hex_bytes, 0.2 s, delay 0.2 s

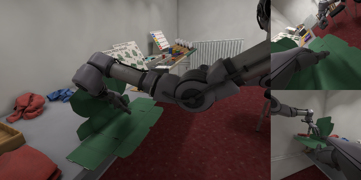R 178 376 710, -35 73 -59, -88 -47 -6, 0, tips 31 82 89, 30 143 97, 5 40 64, -11 38 58, -27 36 55. L -121 317 562, -8 99 6, -45 2 -89, 50, tips 77 -65 100, 28 -124 115, 5 -135 117, -15 -96 121, -39 -99 101. Base. Camera 1150, -4 36 93, 99 11 0

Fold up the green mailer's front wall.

800800800800800800FFF80080080080080080080080080080080080080080080080080080080080080000081181A7F47FE81E80C8008237FB7FF8037E07FF7FF7E1800800800
